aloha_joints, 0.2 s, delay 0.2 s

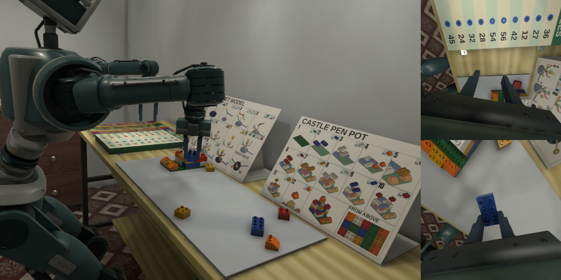R joints 103 45 -106 113 -84 80 11, 415 -172 115, -1 0 -100, 82 -57 0, 30. L joints 93 52 -85 113 95 -96 136, 414 206 163, 0 0 -100, 96 -28 0, 48. Torso joints 309. Base. Camera -106 -1029 441, 55 80 -26, 83 -55 8
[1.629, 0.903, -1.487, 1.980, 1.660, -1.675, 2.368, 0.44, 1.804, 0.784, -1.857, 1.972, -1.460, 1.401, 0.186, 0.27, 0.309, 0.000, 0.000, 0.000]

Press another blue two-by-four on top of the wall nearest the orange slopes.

[1.629, 0.903, -1.486, 1.980, 1.660, -1.675, 2.368, 0.44, 1.749, 0.467, -1.797, 1.723, -1.431, 1.402, -0.048, 0.00, 0.309, 0.000, 0.000, 0.000]
